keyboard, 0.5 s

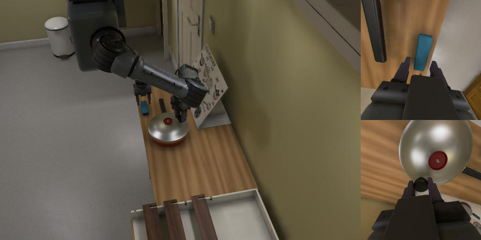R -10 1293 1344, 1 100 0, -68 1 73, 36. L -222 1379 1565, 0 100 0, -98 0 -20, 53. Base. Camera 1428, -1 70 72, 100 1 0

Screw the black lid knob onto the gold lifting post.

R> a60 r7 w7 q34 x36
